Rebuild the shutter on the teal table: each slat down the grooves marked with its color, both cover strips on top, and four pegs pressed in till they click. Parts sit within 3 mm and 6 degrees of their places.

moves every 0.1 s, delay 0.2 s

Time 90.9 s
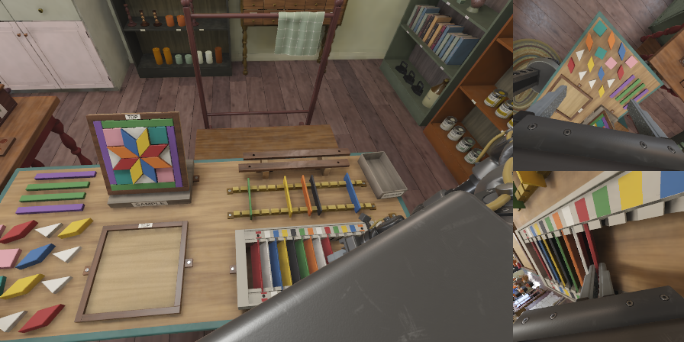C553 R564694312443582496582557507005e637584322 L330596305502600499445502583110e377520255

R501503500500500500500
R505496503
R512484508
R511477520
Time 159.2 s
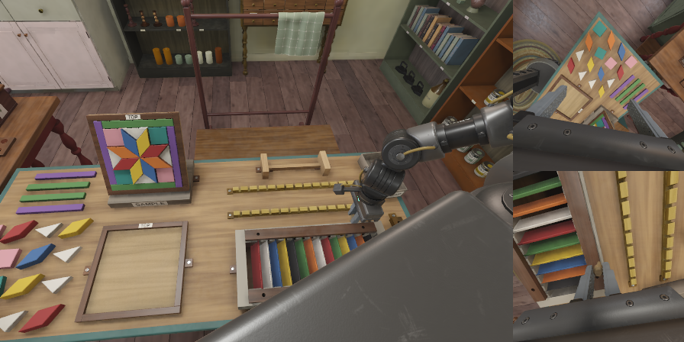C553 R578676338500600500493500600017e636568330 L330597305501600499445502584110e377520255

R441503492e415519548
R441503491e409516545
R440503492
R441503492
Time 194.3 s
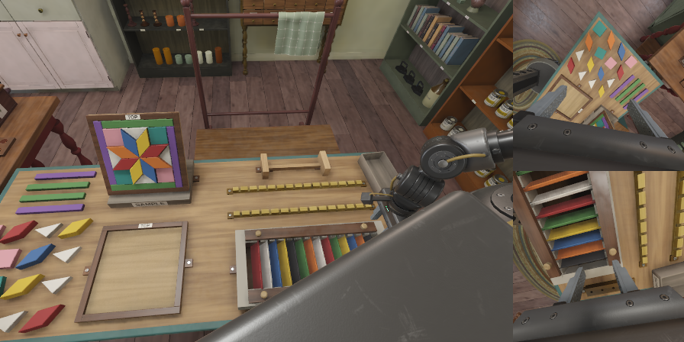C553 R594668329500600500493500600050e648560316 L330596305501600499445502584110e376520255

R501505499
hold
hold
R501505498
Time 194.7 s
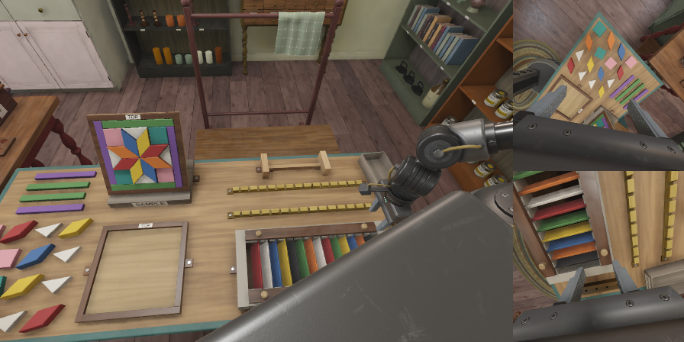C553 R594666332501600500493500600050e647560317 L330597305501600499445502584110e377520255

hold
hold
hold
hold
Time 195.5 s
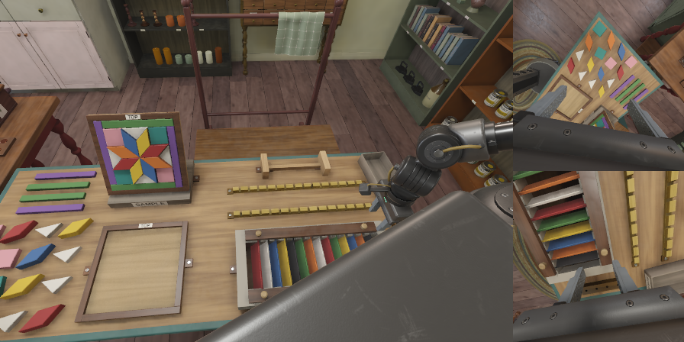C553 R594666332501600500493500600050e647560317 L330596305501600499445502584110e377520255

done
